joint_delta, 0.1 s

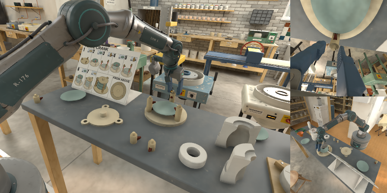R joints 23 49 61 8 51 -17, 760 -290 963, 36 -3 -93, 19 98 4, 37. Torso joints 118. Base. Camera -14 -467 1316, 82 34 -46, 41 -91 6

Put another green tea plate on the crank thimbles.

R499482453492565513500 B500500500
